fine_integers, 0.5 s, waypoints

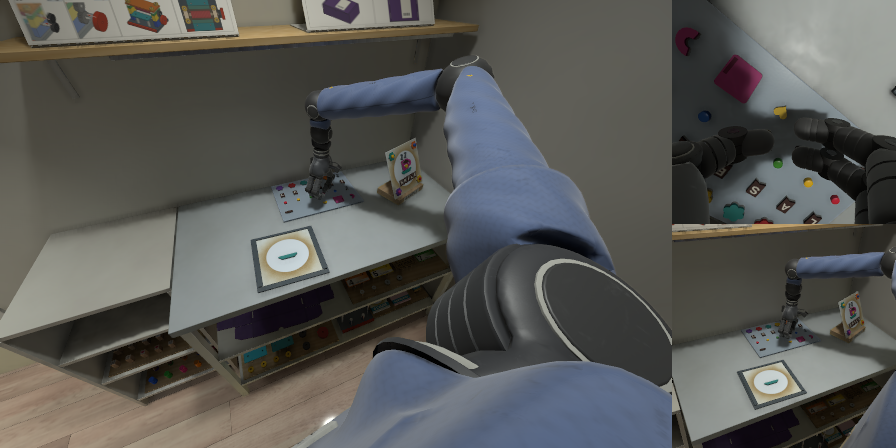R 799 -581 856, 0 4 -100, -27 96 4, 17, tips 0 -21 159, 15 19 160, -15 19 160. Camera 118 -63 1493, 54 -48 -69, -66 -75 0
79946,-58088,85589,-4208,31066,638,1710,0,-2092,15893,1517,1850,15981,-1517,1887,16035

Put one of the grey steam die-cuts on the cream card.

89951,-74355,85146,3661,30914,83,1767,0,-2145,15926,1517,1861,15974,-1517,1898,16027
